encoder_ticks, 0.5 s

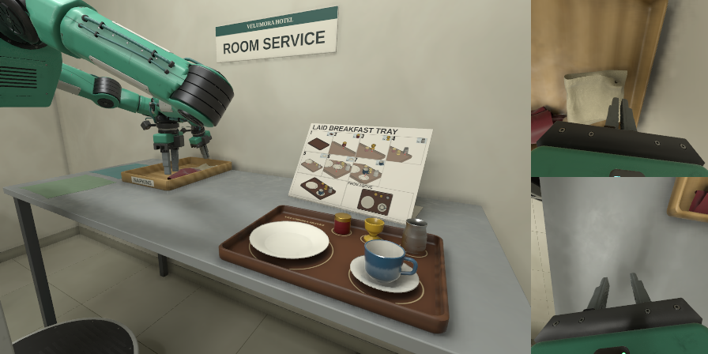R joints 31 60 -60 131 -125 90 133, 372 -268 126, -1 0 -100, 94 34 -1, 39. L joints 66 -12 -65 16 -135 58 119, 824 -4 77, 33 -1 -94, 94 -3 33, 5. Torso joints 788. Base. Camera -242 -993 335, 83 49 -25, 51 -86 0
2403,2735,1367,3541,629,3068,3566,39,2804,1908,1305,2225,517,2707,3407,5,788,0,0,2048

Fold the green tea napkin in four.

2403,2734,1366,3541,628,3070,3567,39,2823,1858,1318,2105,535,2659,3358,6,789,0,0,2048
